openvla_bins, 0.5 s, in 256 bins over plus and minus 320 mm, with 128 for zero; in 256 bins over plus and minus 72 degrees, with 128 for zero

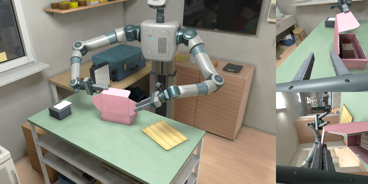R -219 -21 1687, 94 14 -30, 9 76 64, 2. L -8 100 1542, -87 37 33, 14 -46 88, 51. Base. Camera 1000, -2 -88 -47

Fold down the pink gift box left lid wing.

128 128 128 128 128 128 0 129 127 129 123 126 129 101 128 128 128
